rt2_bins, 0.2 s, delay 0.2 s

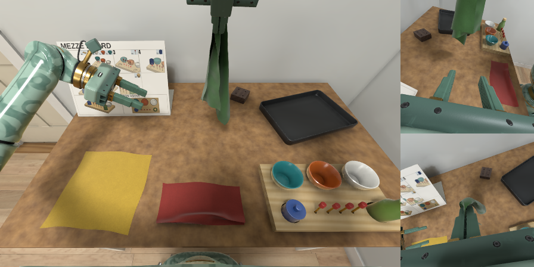R 534 -38 417, 57 -4 -82, -9 -100 -1, 2. L 520 172 237, 0 -85 -52, -100 0 0, 45. Base. Head 0 52. Camera 151 0 543, 62 0 -78, 0 -100 0

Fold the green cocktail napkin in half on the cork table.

0 129 129 128 128 130 108 246 128 128 128 128 128 128 151 128 128 128 128 128
